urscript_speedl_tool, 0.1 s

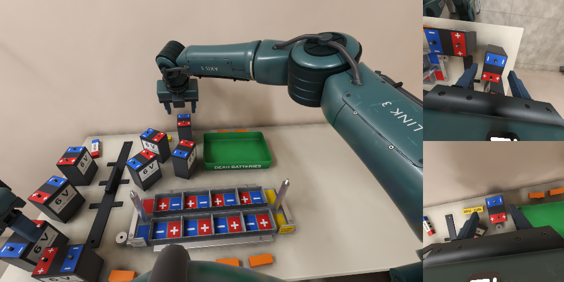R -99 339 532, -6 91 42, 99 1 12, 67. L -370 366 148, -1 100 1, -100 -1 4, 67. Base. Head -10 42. Camera 486, 0 67 74, 100 0 0

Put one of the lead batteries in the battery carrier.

speedl(in_tool([0.000, 0.000, 0.000, 0.00, 0.00, 0.00]), a=5) # right
rq_move(99) # right
speedl(in_tool([0.003, 0.005, 0.089, 0.00, 0.00, 0.00]), a=5) # left
rq_move(100) # left
set_base([0.000, 0.000, 0.00])
set_head([0.00, 0.00])
